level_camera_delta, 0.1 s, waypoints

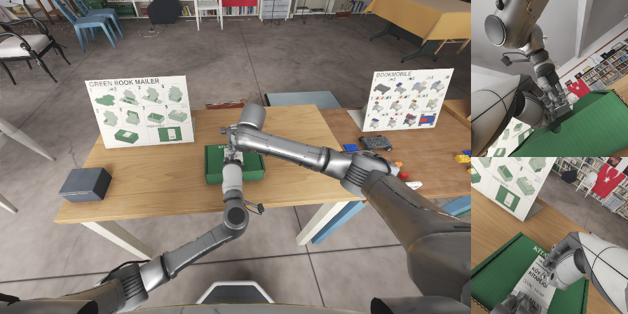R -10 581 521, -11 98 -16, -22 14 97, 10, tips 16 37 134, 25 64 135, 7 64 135, -11 65 132. L -5 580 442, -8 57 81, 6 82 -57, 0, tips 17 -44 134, 25 -55 136, 6 -57 135, -10 -53 131. Base. Head 0 50. Camera 677, 0 77 64, 100 0 0

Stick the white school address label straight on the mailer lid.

R499513500500499501499t500500500i500500500m500500499r500501500 L501500500500500500500t496491497i498506498m500503499r499500500 B500499500 E499500
